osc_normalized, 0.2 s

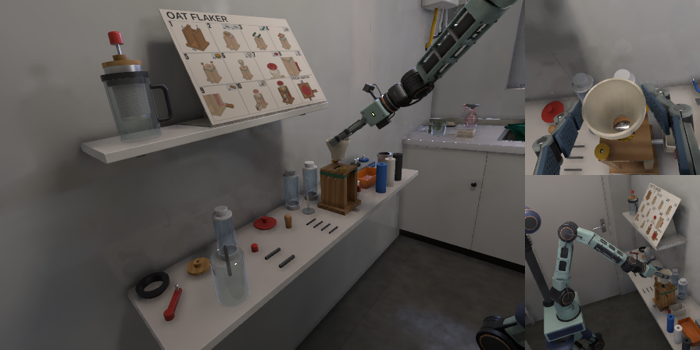R 638 -23 266, 80 14 -59, 18 -98 0, 80. Base. Camera 136 790 480, 71 -62 -33, -68 -73 -11

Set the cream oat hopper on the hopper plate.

[-0.003, 0.001, -0.028, 0.000, 0.000, 0.000, -0.10, 0.000, 0.000, 0.000]
